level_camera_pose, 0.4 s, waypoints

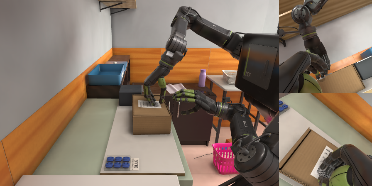R 74 280 682, 20 98 -6, -98 20 -5, 13, tips 15 36 124, 22 65 127, 3 62 127, -12 59 122, -28 61 109. L 171 307 716, -84 43 32, 46 89 1, 70, tips 15 -4 124, 21 -89 125, 4 -89 126, -13 -90 121, -28 -91 108. Base. Camera 384, 0 34 94, 100 -1 0
R518570421520598494402520495013t500500500i500500500m500500500r500500500l500500500 L543577429416543532546589501070t500500500i500500500m500500500r500500500l500500500 B500500500

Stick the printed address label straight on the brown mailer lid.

R523563423521598494402521495042t500481500i499513499m501521499r500518500l500519500 L543577429416544532546589501070
